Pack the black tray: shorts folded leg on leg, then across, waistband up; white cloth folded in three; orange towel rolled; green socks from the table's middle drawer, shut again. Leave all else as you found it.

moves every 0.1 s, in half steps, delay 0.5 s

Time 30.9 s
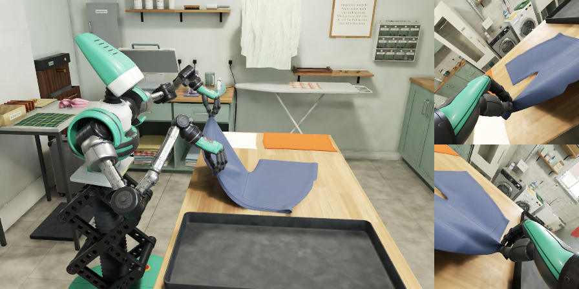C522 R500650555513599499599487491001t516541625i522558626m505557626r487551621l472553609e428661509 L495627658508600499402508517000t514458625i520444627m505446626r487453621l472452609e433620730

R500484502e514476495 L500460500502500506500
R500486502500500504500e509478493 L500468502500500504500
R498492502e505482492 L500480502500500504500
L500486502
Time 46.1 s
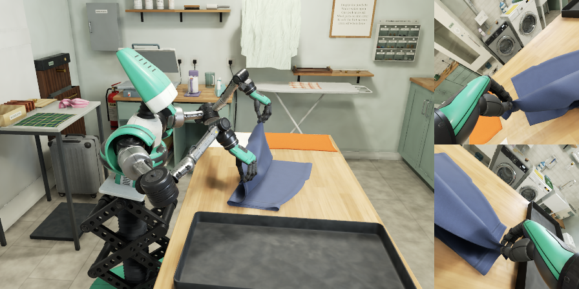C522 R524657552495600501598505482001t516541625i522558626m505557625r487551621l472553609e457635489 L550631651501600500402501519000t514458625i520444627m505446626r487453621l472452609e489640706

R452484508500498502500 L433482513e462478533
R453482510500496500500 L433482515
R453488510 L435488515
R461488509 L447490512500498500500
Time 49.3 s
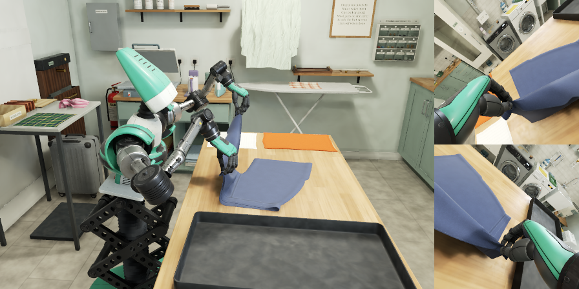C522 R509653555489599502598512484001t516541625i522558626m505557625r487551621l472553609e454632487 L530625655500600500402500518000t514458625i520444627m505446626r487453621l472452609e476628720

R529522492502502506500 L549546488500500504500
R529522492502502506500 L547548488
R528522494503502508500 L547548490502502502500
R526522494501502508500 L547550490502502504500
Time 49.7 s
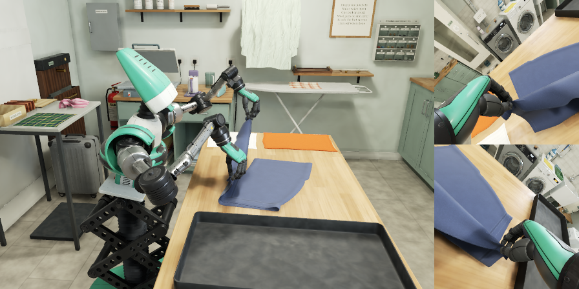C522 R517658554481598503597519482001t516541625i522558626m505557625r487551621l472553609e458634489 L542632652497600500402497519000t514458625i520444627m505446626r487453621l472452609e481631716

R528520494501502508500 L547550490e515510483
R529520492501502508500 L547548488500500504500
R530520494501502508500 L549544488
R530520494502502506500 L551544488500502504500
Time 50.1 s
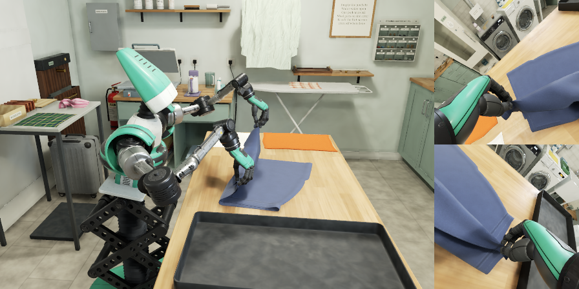C522 R522662552477597505595524481001t516541625i522558626m505557625r487551621l472553609e459635490 L551640650495600501402495519000t514458625i520444627m505446626r487453621l472452609e484634713

R530518494502500506500 L551542488
R529518492500500506500 L551540488502500504500
R529518492500500506500 L553538488502500504500
R531518492500502506500 L553538488502500504500
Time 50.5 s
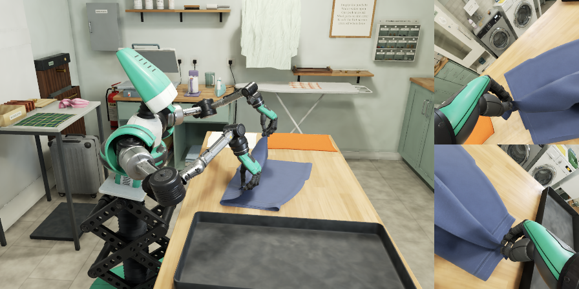C522 R528667551470595506593530480001t516541625i522557626m505557625r487551621l472553609e464637493 L562651648491600502402491520000t514458625i520444627m505446626r487453621l472452609e489637707

R532518493502502506500 L553540488500502504500
R532518493502502506500 L553540488
R532518493500500506500 L555538488500500502500
R529516492500500506500 L551536488502500504500
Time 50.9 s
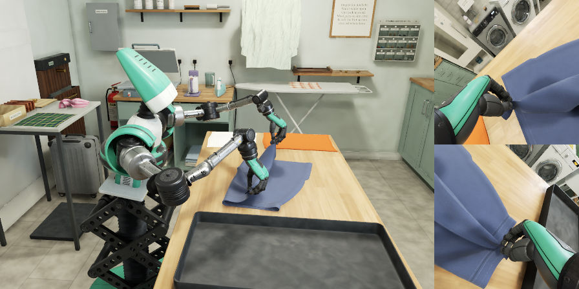C522 R534671550466594507591535480001t516541625i522557626m505557625r487551621l472553609e467639496 L573660646488599503403488521000t514458625i520444627m505446626r487453621l472452609e494639700

R524514494 L541528491
R516510495500502502500 L529518492
R508504497 L516508497
R502498500500500500500
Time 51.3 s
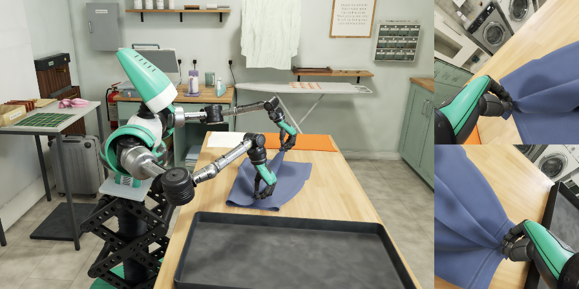C522 R541675548461592509589540480001t516541625i522557626m505557625r487551621l472553609e471640499 L584668643485599503404485522000t514458625i520444627m505446626r487453621l472452609e498640690

hold
L500498500500500500500
L500498500
hold
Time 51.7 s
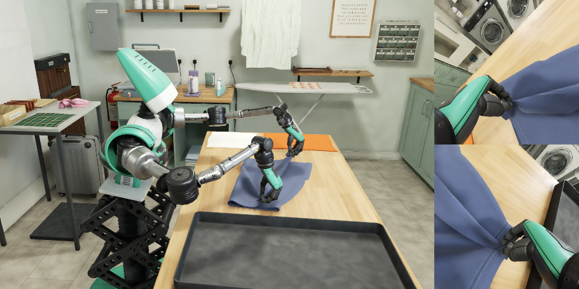C522 R545677547459591509588542479001t516541625i522557626m505557625r487551621l472553609e473640502 L591673641483598504404483522000t514458625i520444627m505446626r487453621l472452609e501639681

hold
hold
R500500500
hold
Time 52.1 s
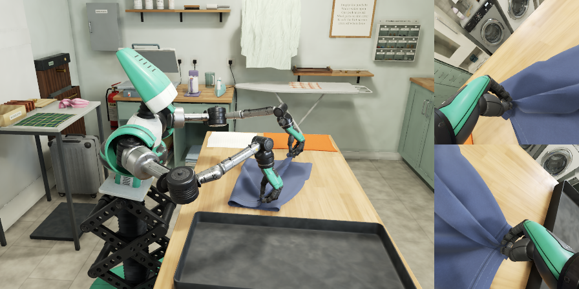C522 R545677548459591509588542479001t516541625i522557626m505557625r487551621l472553609e473640502 L591673642483599504404483522000t514458625i520444627m505446626r487453621l472452609e501639681

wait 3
R504500498500500502500 L504502500
R508502497502500504500 L512506499500500498500
R512506497503500508500 L520510496500500496500
R516506497503500510500 L524514496500500494500
R518506495501500510500 L526514496500500494500
R518506495501500508500 L526516496497500492500
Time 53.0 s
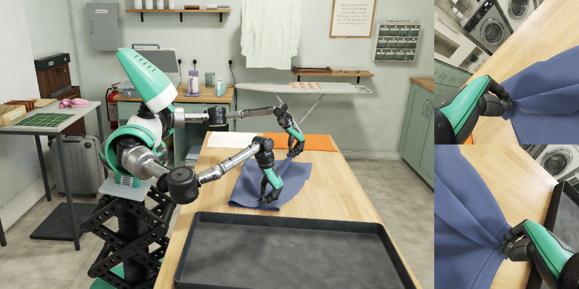C522 R545677548459591509588542479001t516541625i522557626m505557625r487551621l472553609e474641502 L591673642483599504404483522000t514458625i520444627m505446626r487453621l472452609e501639681

R516508495501500508500 L526514496497500492500
R516508495503500510500 L526516496500500494500
R518508495503500510500 L528514496500500494500
R518508495503500508500 L526514496500500494500
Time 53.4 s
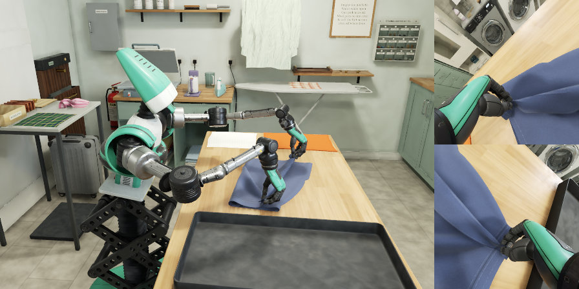C522 R547678547455589511586547480001t516541625i522557626m505557625r487551621l472553609e476641504 L594675641485599503404485522000t514458625i520444627m505446626r487453621l472452609e502639678

R512506495500500506500 L520512496500500494500
R508502497500500504500 L514508499
R504500498 L508502501500500496500
hold
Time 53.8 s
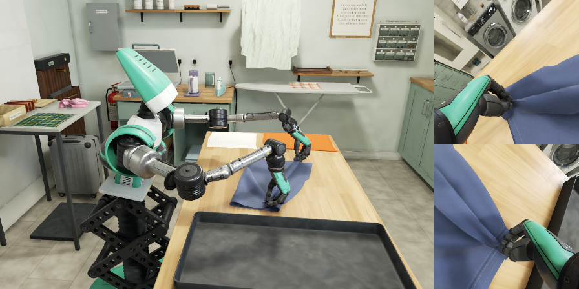C522 R551680546448585512582553481001t516541625i522557626m505556625r487551621l472553609e480640510 L600678640490599502403490522000t514458625i520444627m505446626r487453621l472452609e503639671

L500500502
hold
hold
hold
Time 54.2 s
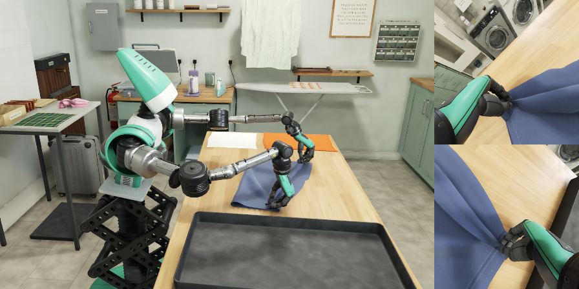C522 R553681545445582513580557481001t516541625i522557626m505556625r487551621l472553609e482640513 L604681639493600502403493522000t514458625i520444627m505446626r487453621l472452609e503638666

hold
hold
hold
hold
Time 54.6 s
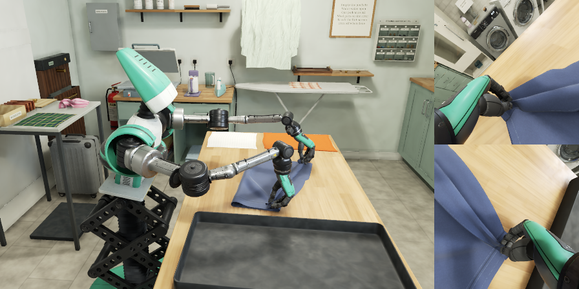C522 R553681545445582513580557481001t516541625i522557626m505556625r487551621l472553609e482640513 L605681639494600501403494522000t514458625i520444627m505446626r487453621l472452609e503638667

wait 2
Rt503533483i498483493m500491496 Lt505466483r500500501l500499500
R498498500500500498500t501518491i498494497m499501499r499509502l498509502 L500498500t503481492i500510496m499500498r499490503l496491502
R498496500498500494500t499487500i499515501m499516501r499523502l497522503e493492489 L498496500500500498500t501512500i501485500m498486500r498475503l497475503
R496494500497500492500t499465500i499525501m499528501r499533500l500533500 Lt501535500i501469499m499467500r499460501l501468501
R496492500497500492500t500460500i500530499m500525500r501525499l503523498 L498496500500500496500t501537500i500471499m500470499r500472499l502471498
R496492502499500492500t500472499i500520498l503514497 L498496498498500496500t500529499i500479498m500481499r502486498
R496494500499500492500t500490499m500511499r501508499l501508498 L496496500498500496500t500511499i500492499m500493499r502493498l501489497
R498496498497500492500i500506500m500508499
R498496500497500492500i500504500m500507499 L498496500500500498500
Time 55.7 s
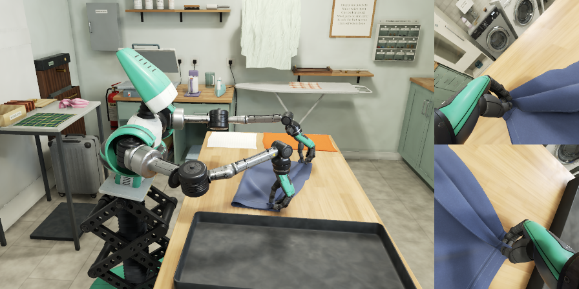C522 R553681545447584512582554480025t515531625i521571627m504571626r486572623l469575612e481639511 L604680640495600502403494522023t515469625i521431627m504431626r485429625l469429613e503639669

R498494500499500492500 L498496498500500496500
R496494500499500492500i500501500m500500501
R496494500497500492500i500498500m500497501 L496498500500500496500e497500518
R496496500498500494500 L498496500
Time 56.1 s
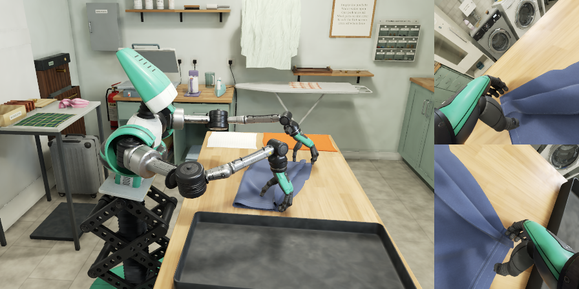C522 R553679545452587511585549480071t515504624i521590625m504590625r488589622l472590609e479639508 L604680640497600501402497522070t515496625i521411625m504411625r488411622l472409609e503641672

R498496500500500496500i500498500 L498496502
Rm500499500
hold
hold
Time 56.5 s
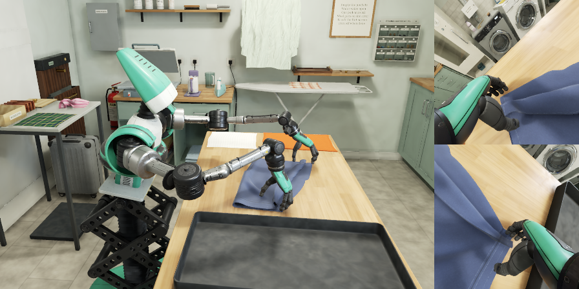C522 R552679545457590510587544480073t515504624i521592625m504593625r487590622l472590609e478639506 L604679639499600500402499522071t515496625i521410625m504411625r488410622l472408608e502641674

hold
hold
hold
hold
hold
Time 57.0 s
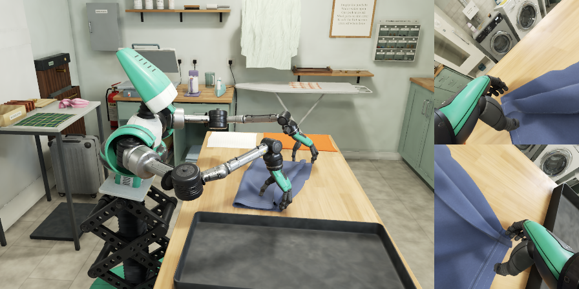C522 R552678545459591510588542479071t515504624i521590625m504590626r487590622l472590609e477639505 L604679640500600500402500522071t515496625i521410625m504411625r488410622l472408608e502641676

hold
hold
L502500500
hold
L500498498
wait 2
R500494500498500494500 L498496502498500498500
R500488502497502490500 L498494500498502496500
R500482502497502484500 L494490500497504492500
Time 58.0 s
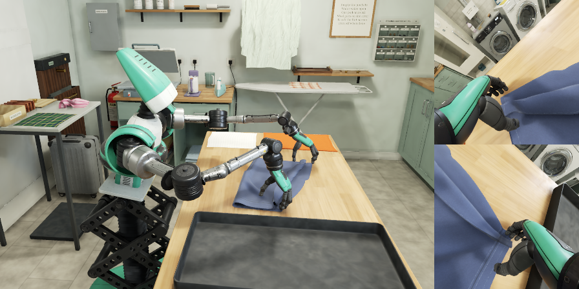C522 R552678545459591510588542479071t515504624i521590625m504590626r487590622l472590609e477639505 L604679639500600500402500522071t515496625i521410625m504411625r488410622l472408608e502641675

R500480502494502480500 L490488499499504492500
R500482504494504476500 L486488499497502492500
R499486508494504476500 L484488495497504492500
R497490514494506478500 L481490493497506490500
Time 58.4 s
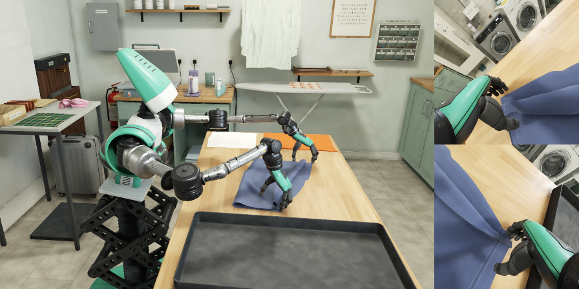C522 R552677546462592509590539478071t515504624i521590625m504590626r487590622l472590609e476639504 L604679639501600499403501522071t515496625i521410625m504411625r488410622l472408608e502641677

R496494520494506478500 L477488490497508488500
R495496533494508478500 L471490486495508488500
R493498543494508480500 L464490481495508488500
R494498547492510481500 L464492479495510488500
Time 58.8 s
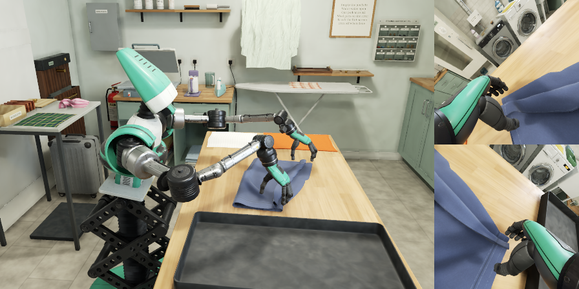C522 R553674546477597506594524475071t515504624i521590625m504590626r487590622l472590609e473639501 L602676639507600498403507525071t515496625i521410625m504411625r488410622l472408608e500643683

R496500546492510481500 L464496479495510488500
R498504546492510479500 L464502479495508490500
R502508548492508481500e522500524 L462506477495508490500
R504514548490510481500 L462512475495508490500
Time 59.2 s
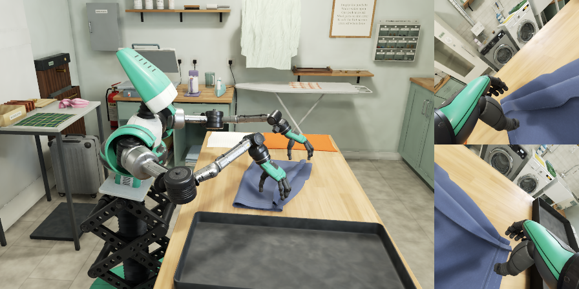C522 R553673552492600503595508469071t515504624i521590625m504590626r488590622l472590609e472640500 L596674636515599495406516530071t515496625i521410625m504411625r488410622l472408608e497647692

R504514546490510481500 L464514475495508490500
R503518540490510481500 L468516476495506490500e484512521
R506514530492508481500 L474512476495506490500
R507510517495506484500 L484508479497506492500
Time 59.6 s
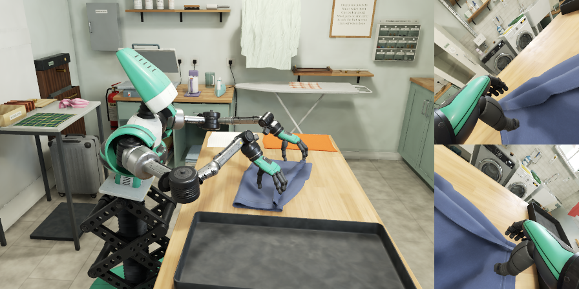C522 R553674561506600497593493463071t515504624i521590625m504590626r488590622l472590609e476641504 L589674631523597491410524535071t515496625i521410625m504411625r488410622l472408608e493650698

R510506505495504490500 L496504478
R518504499 L508502479500502498500
R526502494 L516502479
R533500487 L527502482
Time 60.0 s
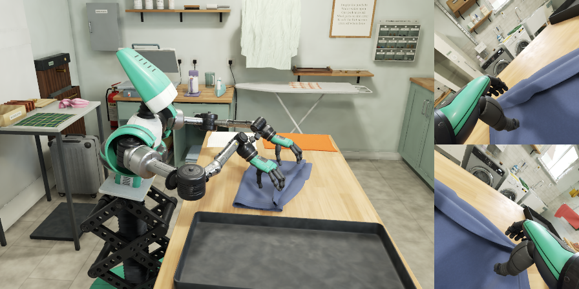C522 R555677569519598490588478458071t515504624i521590625m504590626r488590622l472590609e481642510 L583677626530595487413532538071t515496625i521410625m504411625r488410622l472408608e490653702

R539500483 L537500481
R544500476 L547498482
R546500474e502492504 L551498484
R538500473 L545500488
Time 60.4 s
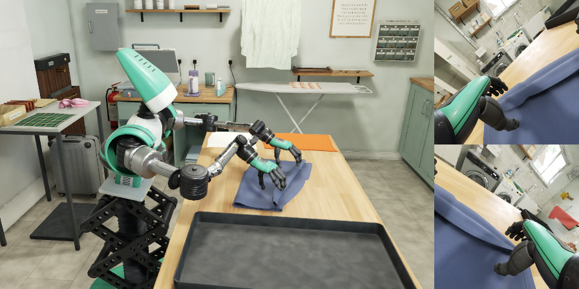C522 R558678569523597488586474456071t515504624i521590625m504590626r488590622l472590609e482643513 L584678622531594486415534539071t515496625i521410625m504411625r488410622l472408608e491654700

R526498478 L535498491
R513500487 L520498496
L506498500
hold
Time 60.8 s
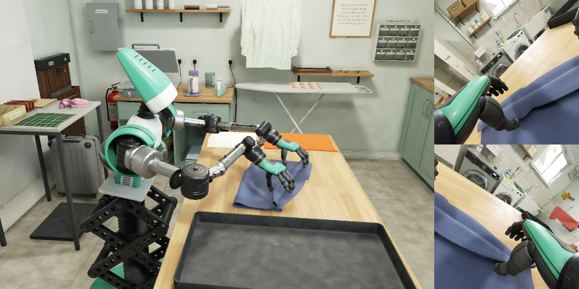C522 R567678565523597488586474456071t515504624i521590625m504590626r488590622l472590609e483643514 L593678618531594486415534540071t515496625i521410625m504411625r488410622l472408608e495653691

hold
hold
hold
hold
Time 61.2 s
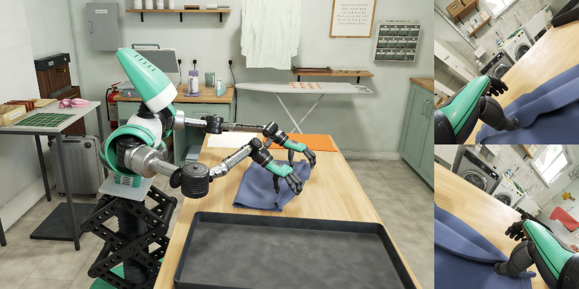C522 R571678562523597488586474456071t515504624i521590625m504590626r488590622l472590609e483642514 L598678617531594486415534540071t515496625i521410625m504411625r488410622l472408608e497652687

R506498498 L504500498
R512500495 L510502495
R519500490 L517502491
R523500488 L521502488
R527500488 L525500486
R525500488 L525500488
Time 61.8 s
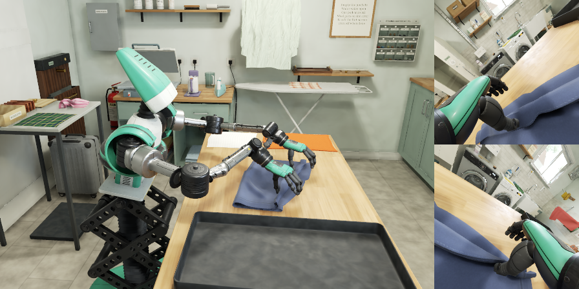C522 R571678562523597488586474456071t515504624i521590625m504590626r488590622l472590609e483642514 L598678617531594486415534539071t515496625i521410625m504411625r488410622l472408608e497652687

R525500488 L525500488
R525498488 L525500488
R525498488 L527498488
R523500486 L527498486
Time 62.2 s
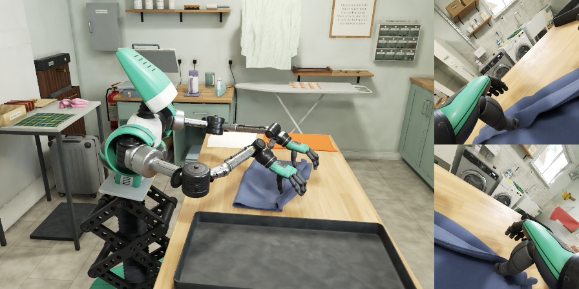C522 R576679560523597488586474456071t515504624i521590625m504590626r488590622l472590609e483642515 L602679615531594486415534540071t515496625i521410625m504411625r488410622l472408608e499651682

R523500486 L527500486
R523500488 L525500488
R517498491 L521498490
R511498493 L515498493
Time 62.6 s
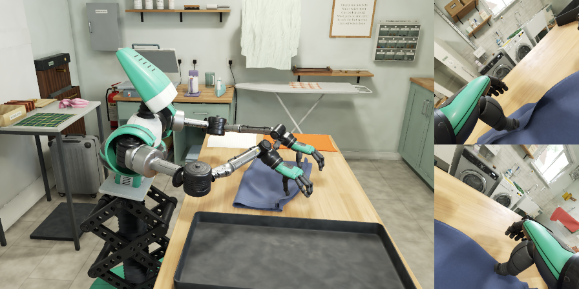C522 R581679558523597488586474456071t515504624i521590625m504590626r488590622l472590609e485642517 L608679612531594486415534540071t515496625i521410625m504411625r488410622l472408608e501649674

R506498498
L502498500
hold
hold
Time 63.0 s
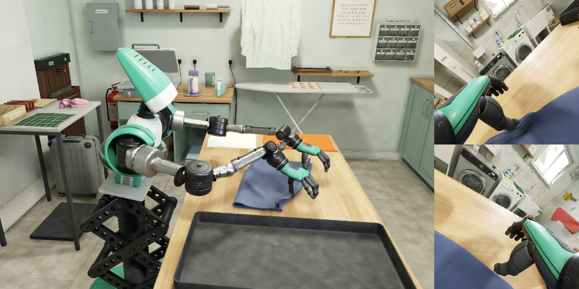C522 R586679555523597488586474456071t515504624i521590625m504590626r488590622l472590609e486642519 L613679610531594486415534539071t515496625i521410625m504411625r488410622l472408608e502647665

hold
R494480496500498500500e497486490 L498480500
R489458493500494500500e492478481 L494458502
R481440487500490500500e486474471 L489440507
R473438484500488502500e479476464 L481438510500500502500
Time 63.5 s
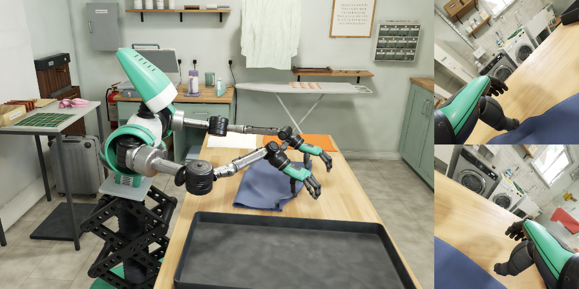C522 R586679555523597488586474457071t515504624i521590625m504590626r488590622l472590609e486642519 L614679609531594486415534539071t515496625i521410625m504411625r488410622l472408608e503646663

R466444481502488504500 L477444510502502504500
R464456477502488506500 L473456510502504506500
R460462473502488506500 L467462511502504506500e497484538
R454464472502488506500 L461464511502504506500
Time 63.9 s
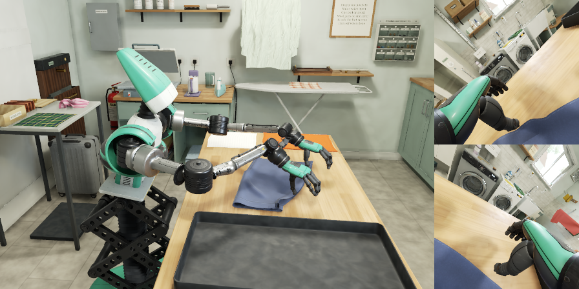C522 R585672554524597489588474460071t515504624i521590625m504590626r488590622l472590609e484639516 L613672610531594486415535539071t515496625i521410625m504411625r488410622l472408608e503644666

R447466470502490506500 L455466514502502506500
R441468469501488508500 L449470516502502506500
R437472465501488508500 L445472516502504506500
R433474461503488508500 L439474519503504508500
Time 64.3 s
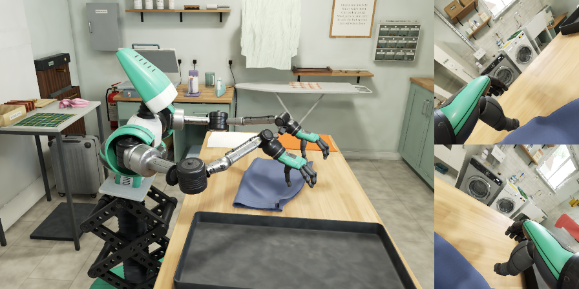C522 R577663549522597492592477467071t515504624i521590625m504590626r488590622l472590609e479635507 L607663612528595487415531541071t515496625i521410625m504411625r488410622l472408608e503641672

R429478459503488508500 L433476519503504508500
R422478456503488508500 L427478520503504508500
R416482454503490508500 L421482520503504508500e478494556
R412486451503490508500e412490455 L418484523503504508500
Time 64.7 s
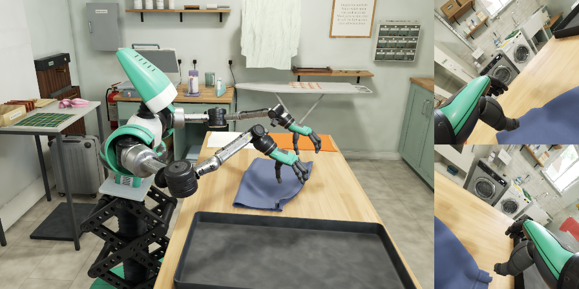C522 R567657544519598494595480474071t515504624i521590625m504590626r488590622l472590609e472634500 L599657615526596488414528543071t515496625i521410625m504411625r488410622l472408608e501640679

R406490449503488508500 L412488523503504508500
R404490447503488508500 L410492523505504508500
R418494456500490506500 L423494520
R441498469500494506500 L443496515502502504500
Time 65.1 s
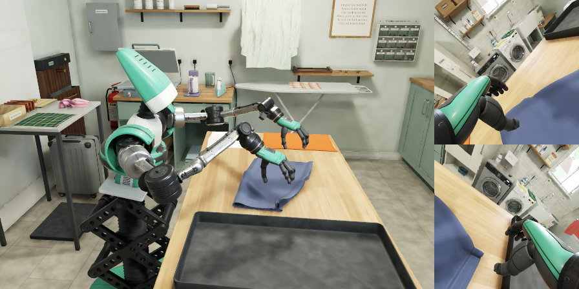C522 R552652535515599497597485482071t515504624i521590625m504590626r488590622l472590609e460633491 L585653618521597489414524546071t515496625i521410625m504411625r488410622l472408608e498640690

R471500482 L471500508
R491500493
hold
hold
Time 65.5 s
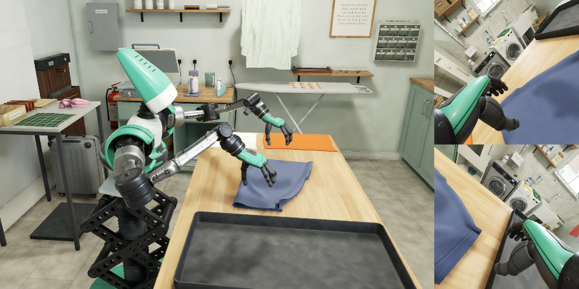C522 R531650525511599499599489490071t515504624i521590625m504590626r488590622l472590609e436632481 L565650624517598491415519548071t515496625i521410625m504411625r488410622l472408608e491640704

hold
E492499
E471497
R500500500 E438495
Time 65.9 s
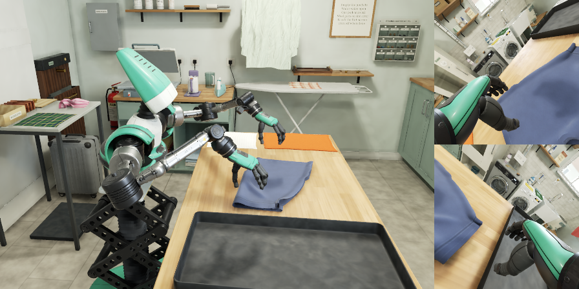C522 R528650522509600499599491491071t515504624i521590625m504590626r488590622l472590609e432632480 L562651625516598492415518549071t515496625i521410625m504411625r488410622l472408608e490640706

E403492
E375490
E359489
E357489
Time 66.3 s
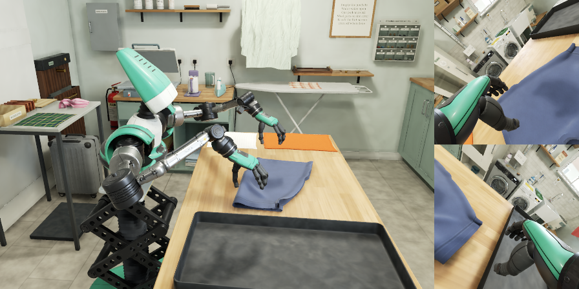C522 R528650522509600499599491491071t515504624i521590625m504590626r488590622l472590609e432632480 L562650625516598492415518549071t515496625i521410625m504411625r488410622l472408608e490640706

E370490
E396492
E432495
hold
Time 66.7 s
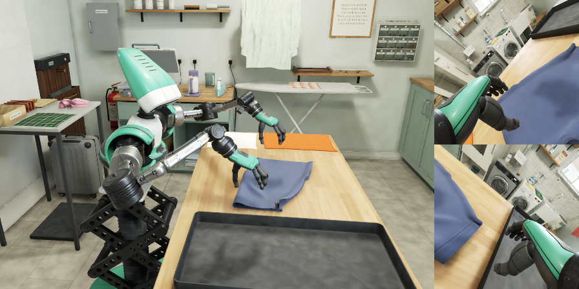C522 R528650522509600499599491491071t515504624i521590625m504590626r488590622l472590609e432632480 L562650625516598492415518549071t515496625i521410625m504411625r488410622l472408608e490640706

hold
hold
hold
hold
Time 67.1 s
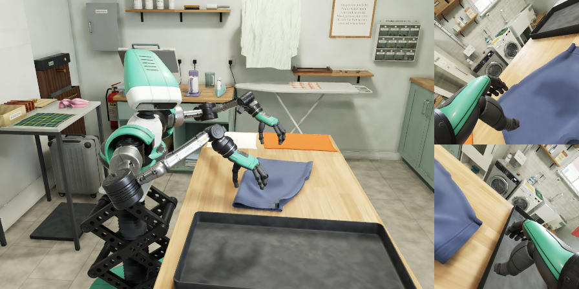C522 R528650522509600499599491491071t515504624i521590625m504590626r488590622l472590609e432632480 L562650625516598492415518549071t515496625i521410625m504411625r488410622l472408608e490640706

hold
R493500483
R485502465501500503500
R477504445502500505500
R471508435502500505500
